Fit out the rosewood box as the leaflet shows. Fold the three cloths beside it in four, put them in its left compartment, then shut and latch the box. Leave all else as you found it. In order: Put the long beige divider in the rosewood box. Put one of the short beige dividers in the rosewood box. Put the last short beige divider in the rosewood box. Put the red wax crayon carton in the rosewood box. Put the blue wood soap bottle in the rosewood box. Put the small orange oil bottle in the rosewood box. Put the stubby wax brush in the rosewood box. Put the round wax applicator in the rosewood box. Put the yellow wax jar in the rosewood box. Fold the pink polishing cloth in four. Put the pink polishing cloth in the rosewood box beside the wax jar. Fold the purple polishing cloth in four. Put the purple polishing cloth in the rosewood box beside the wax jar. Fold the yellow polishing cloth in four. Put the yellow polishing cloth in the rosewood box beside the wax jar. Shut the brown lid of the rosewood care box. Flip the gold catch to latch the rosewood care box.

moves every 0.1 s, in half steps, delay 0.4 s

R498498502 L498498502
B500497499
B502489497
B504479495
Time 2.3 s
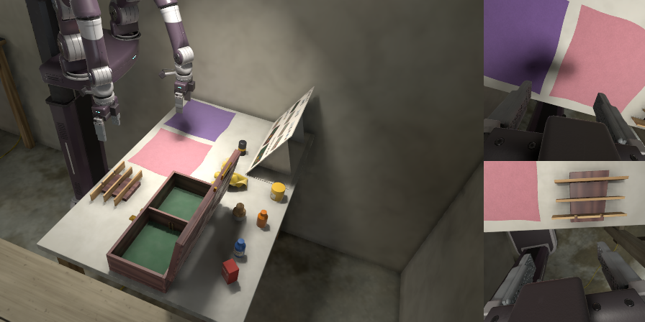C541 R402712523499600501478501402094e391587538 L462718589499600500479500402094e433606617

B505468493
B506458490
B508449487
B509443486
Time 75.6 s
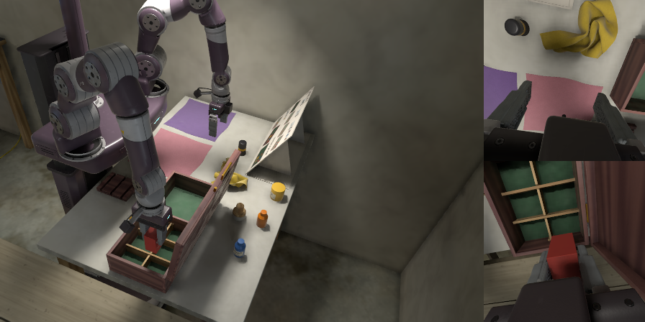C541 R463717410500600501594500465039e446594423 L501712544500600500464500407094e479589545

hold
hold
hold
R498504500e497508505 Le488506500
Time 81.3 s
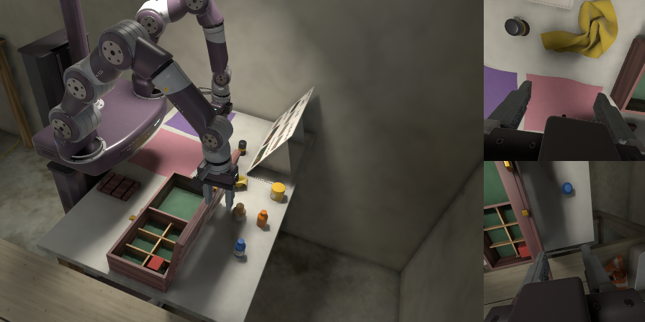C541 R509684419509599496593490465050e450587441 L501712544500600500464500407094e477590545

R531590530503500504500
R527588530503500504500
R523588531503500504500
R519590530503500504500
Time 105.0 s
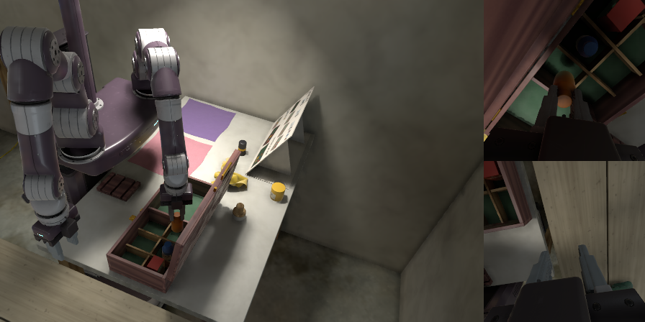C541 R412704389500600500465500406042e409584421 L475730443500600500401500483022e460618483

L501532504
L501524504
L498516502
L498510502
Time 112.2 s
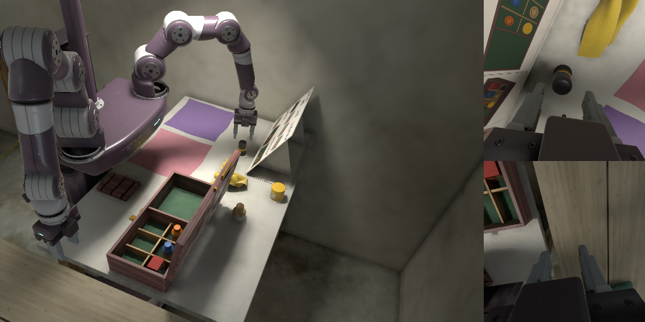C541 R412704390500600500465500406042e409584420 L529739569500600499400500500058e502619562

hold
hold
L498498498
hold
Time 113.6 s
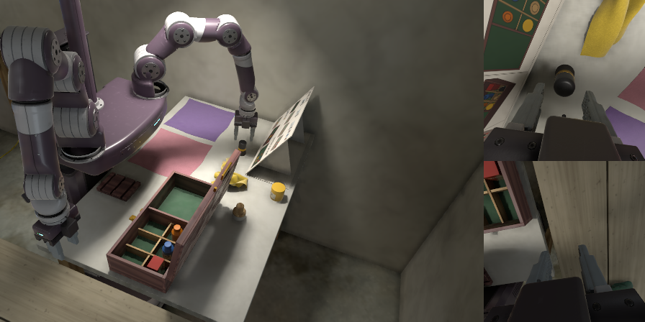C541 R412704390500600500465500406042e409584420 L530742569500600499400500500058e502621563

L498522500
L498512500
L498504502
hold
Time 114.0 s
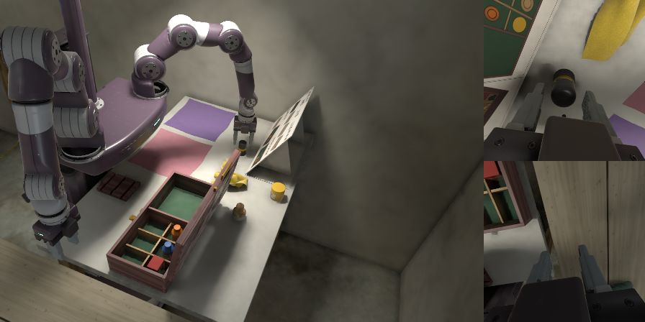C541 R412704390500600500465500406042e409584420 L530749569500600499400500500058e504627563

hold
L500498500
L500498500500500500495
hold
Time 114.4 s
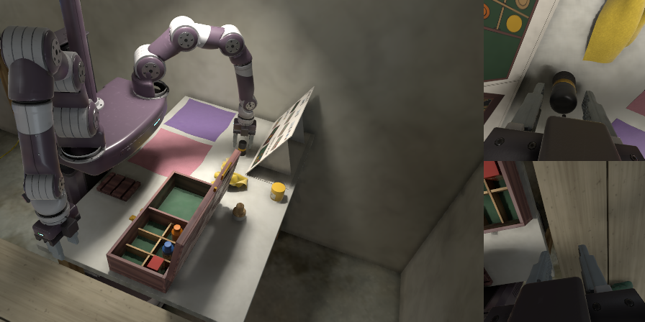C541 R412704390499600500465500406042e409584420 L530751569500600499400500500058e505630563

L498500500500500500495
hold
L498498500500500500495
hold
L498498500500500500495
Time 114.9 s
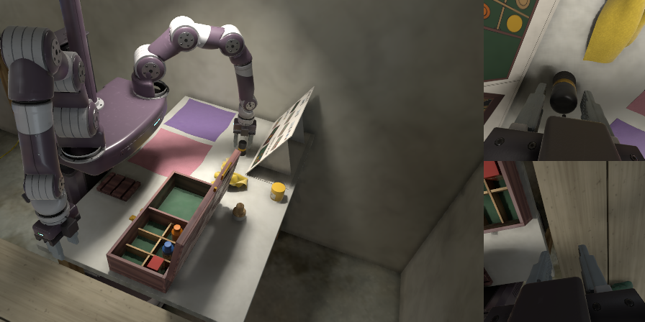C541 R412704390499600500465500406042e409584420 L530751569500600499400500500048e505630563

hold
L498498500500500500495
hold
L500498500500500498495
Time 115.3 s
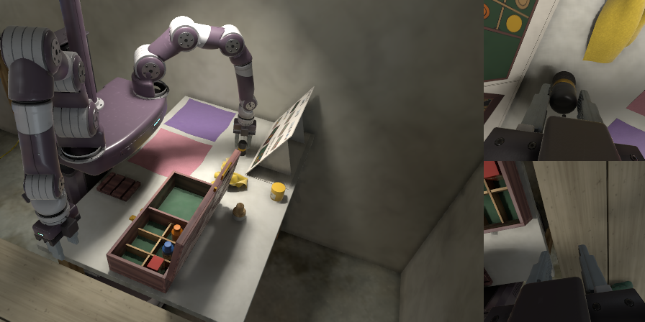C541 R412704390499600500465500406042e409584420 L530751569500600499400500500038e505630563

hold
L498498500500500500495
hold
hold
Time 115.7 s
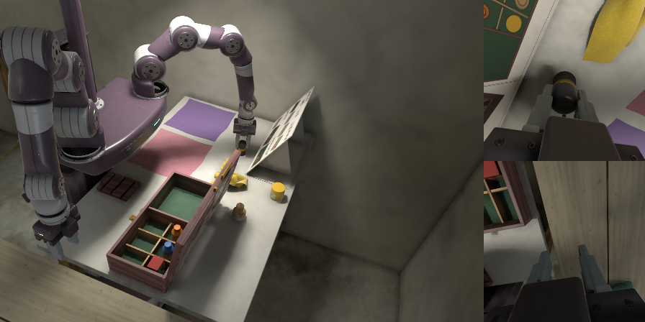C541 R412704390499600500465500406042e409584420 L530751569500600499400500500035e505630563

hold
hold
hold
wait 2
L498494502
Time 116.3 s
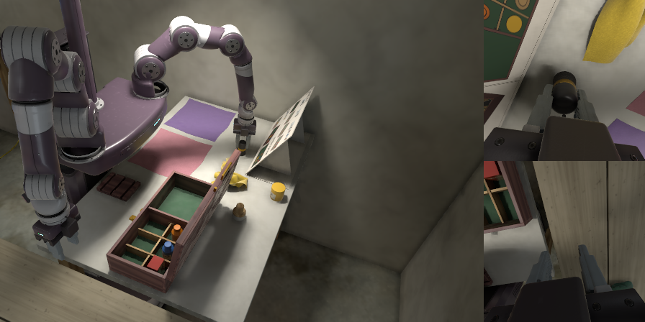C541 R412704390499600500465500406042e409584420 L530751569500600499400500500034e505630563

L498486500
L498472498
L495460493
L487444482
L479434471
L472428460
L464432451500502502500
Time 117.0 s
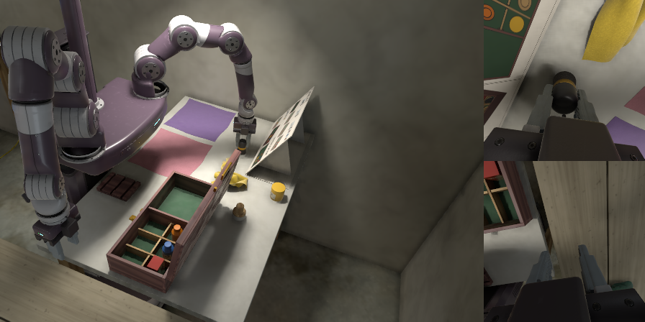C541 R412704390499600500465500406042e409584420 L530749569500600499400500500034e505627563

L459444441
L454460434498504500500
L449476427498506500500
L444488421498506502500
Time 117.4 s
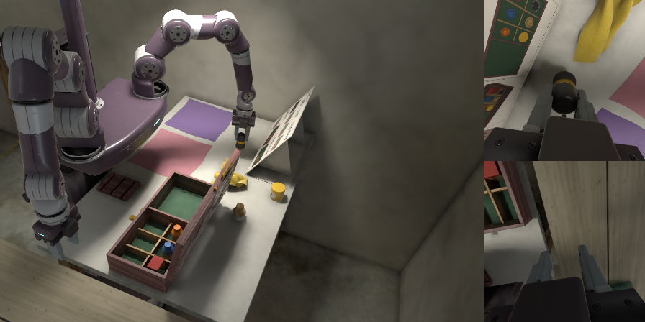C541 R412704390499600500465500406042e409584420 L526736563501600500400501500034e500615558

L443492417498506502500
L441492418498506500500
L441490420498506500500
L441492420498506502500
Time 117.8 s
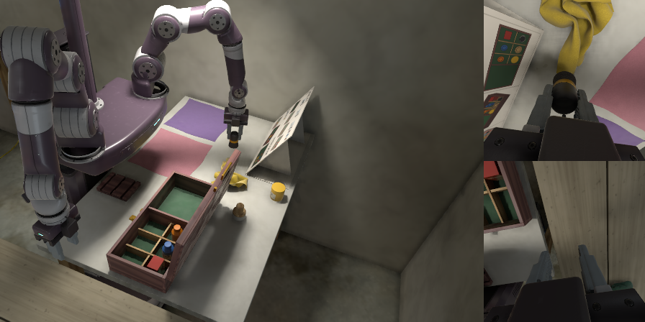C541 R412704390499600500465500406042e409584420 L517727550501600500400501503034e493605549

L441492420498506502500
L443492417498506500500
L443492417496506501500
L441492418496506503500
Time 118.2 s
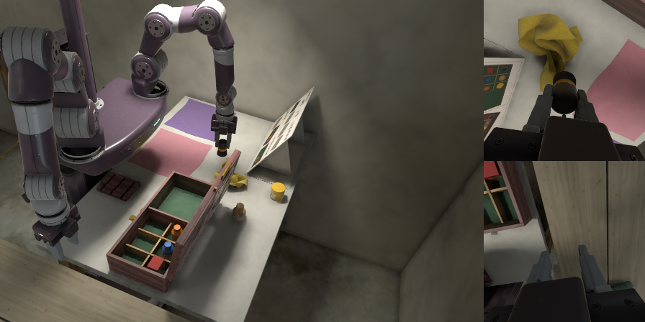C541 R412704390499600500465500406042e409584420 L506725533501600501400501508034e488601536

L443494417498506502500
L447494417500506502500
L451496414498506502500
L450498412498508502500
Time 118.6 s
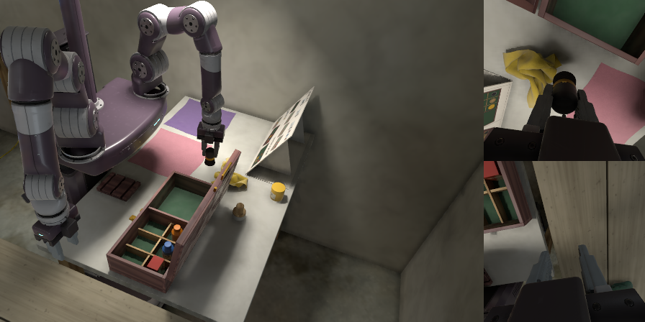C541 R412704390499600500465500406042e409584420 L494724516501600500401501512034e480599523

L452500412498508500500
L452500412498506500500
L453500414498506502500
L455500414496506503500
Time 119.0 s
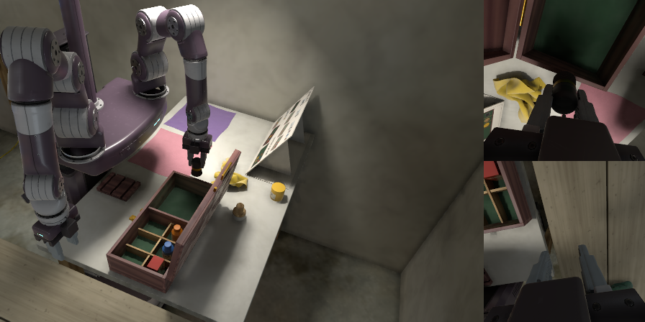C541 R412704389499600500465500406042e409584420 L484723499501600501401500516034e471599511

L455500414496506503500
L454500412498508500500
L452500412498508500500
L453500414498506502500
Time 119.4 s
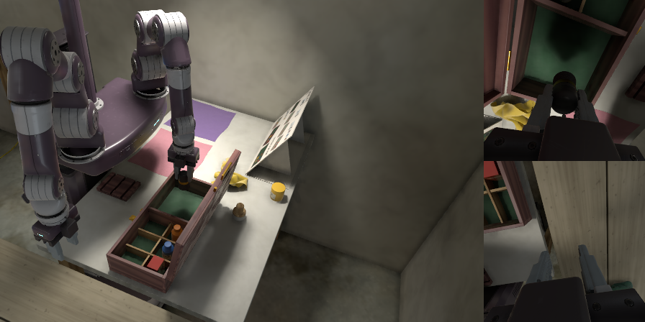C541 R412704389499600500465500406042e409584420 L474723480501600501402501521034e463601500

L455500414498506502500
L455500414498506500500
L454500412498508500500
L454500412498508500500
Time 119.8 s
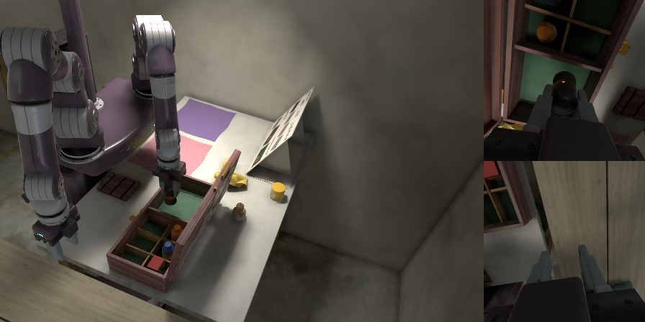C541 R412704389499600500465500406042e409584421 L465723462501600500403501526034e455604492

L455502416498506500500
L458506421498506500500
L463512431
L469518440
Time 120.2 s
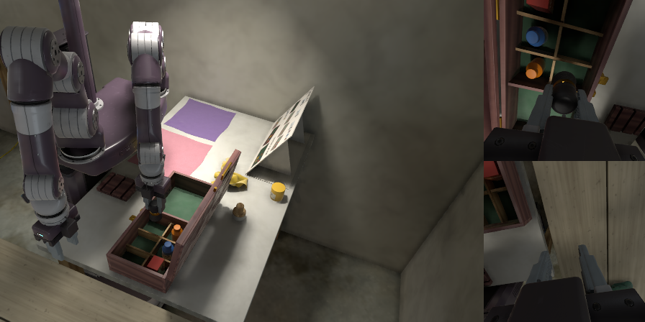C541 R412704389500600500465500406042e409584421 L456723444501600500405500531034e449610484

L475522451
L480522459
L483518470
L489512483
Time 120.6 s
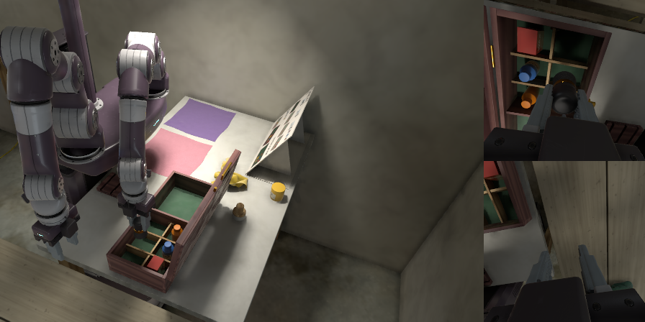C541 R412704389500600500465500406042e409584421 L448724427501600501406500535034e443619476

L497504492
hold
L500498502
hold
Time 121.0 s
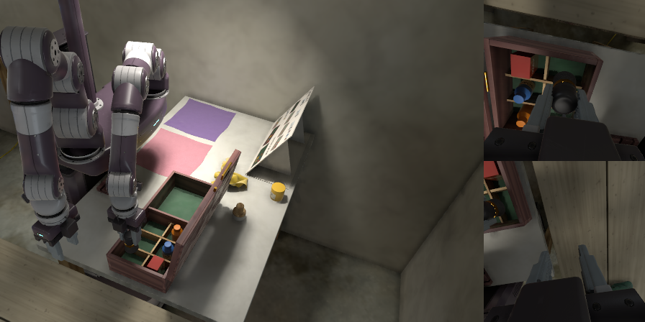C541 R412704389500600500465500406042e409584421 L443729418500600500406500535034e441628472

hold
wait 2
L501498504
hold
hold
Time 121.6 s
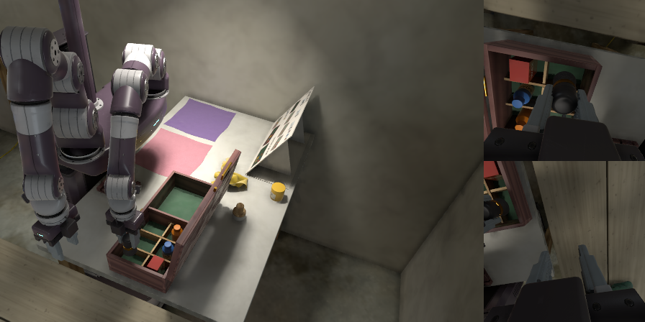C541 R412704389500600500465500406042e409584421 L443729417500600500406500535034e440630471

hold
L500504502
L500512502
L498524502
L498536502
L500544502
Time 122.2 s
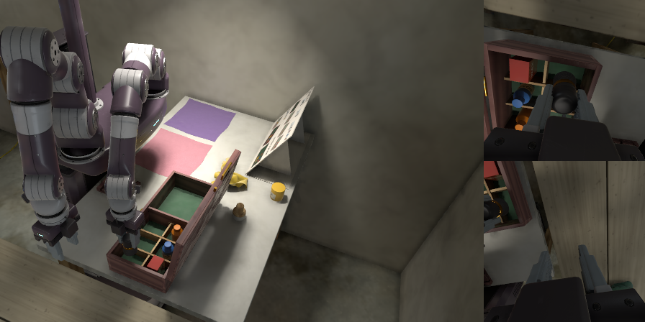C541 R412704389500600500465500406042e409584421 L443729417500600500406500535034e440630472

L500546502
L500546502
L498544502
L498538502
